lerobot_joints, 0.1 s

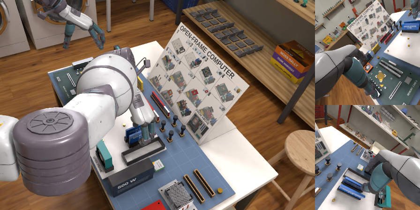R joints 120 33 -113 95 -107 101 -34, 749 -210 129, 0 0 -100, 11 -99 0, 49, tips 21 20 153, 30 89 155, 6 89 155. L joints 112 67 -98 120 58 -53 46, 678 251 177, 1 0 -100, -95 31 -1, 119, tips 22 14 152, 30 -130 154, 6 -130 154. Torso joints 470. Camera 501 -738 926, 33 58 -75, 91 -41 8
{"right_j1.pos": 119.8, "right_j2.pos": 32.8, "right_j3.pos": -113.1, "right_j4.pos": 95.3, "right_j5.pos": -107.4, "right_j6.pos": 100.7, "right_j7.pos": -33.5, "right_grip.pos": 41, "right_thumb_x.pos": 21.4, "right_thumb_y.pos": 20.2, "right_thumb_z.pos": 153.4, "right_index_x.pos": 29.6, "right_index_y.pos": 89.5, "right_index_z.pos": 154.8, "right_middle_x.pos": 6.0, "right_middle_y.pos": 89.3, "right_middle_z.pos": 154.6, "left_j1.pos": 112.2, "left_j2.pos": 66.7, "left_j3.pos": -97.8, "left_j4.pos": 119.9, "left_j5.pos": 58.3, "left_j6.pos": -53.3, "left_j7.pos": 46.0, "left_grip.pos": 100, "left_thumb_x.pos": 21.5, "left_thumb_y.pos": 13.6, "left_thumb_z.pos": 151.9, "left_index_x.pos": 29.9, "left_index_y.pos": -129.6, "left_index_z.pos": 153.6, "left_middle_x.pos": 5.8, "left_middle_y.pos": -130.2, "left_middle_z.pos": 154.5, "t1.pos": 470.5}

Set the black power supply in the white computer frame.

{"right_j1.pos": 122.2, "right_j2.pos": 38.9, "right_j3.pos": -115.0, "right_j4.pos": 102.2, "right_j5.pos": -108.3, "right_j6.pos": 100.8, "right_j7.pos": -32.8, "right_grip.pos": 48, "right_thumb_x.pos": 21.5, "right_thumb_y.pos": 18.9, "right_thumb_z.pos": 153.2, "right_index_x.pos": 29.6, "right_index_y.pos": 96.1, "right_index_z.pos": 154.8, "right_middle_x.pos": 6.0, "right_middle_y.pos": 95.9, "right_middle_z.pos": 154.6, "left_j1.pos": 112.1, "left_j2.pos": 66.6, "left_j3.pos": -97.9, "left_j4.pos": 119.9, "left_j5.pos": 58.2, "left_j6.pos": -53.3, "left_j7.pos": 46.1, "left_grip.pos": 100, "left_thumb_x.pos": 21.5, "left_thumb_y.pos": 13.6, "left_thumb_z.pos": 151.9, "left_index_x.pos": 29.9, "left_index_y.pos": -129.6, "left_index_z.pos": 153.6, "left_middle_x.pos": 5.8, "left_middle_y.pos": -130.2, "left_middle_z.pos": 154.5, "t1.pos": 471.1}
